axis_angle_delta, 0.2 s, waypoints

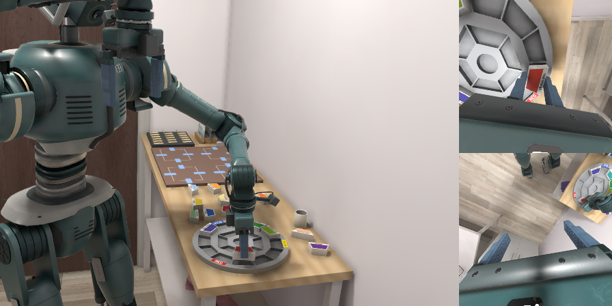R 336 -105 503, 0 0 -100, 0 100 0, 110. L 417 227 54, 8 5 -100, 58 -82 1, 33. Base. Camera 940 -722 683, -50 81 -32, 83 55 7

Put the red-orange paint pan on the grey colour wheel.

right position: 0.0 0.0 0.0
left position: 0.0 0.0 -1.2; gripper: 2.9
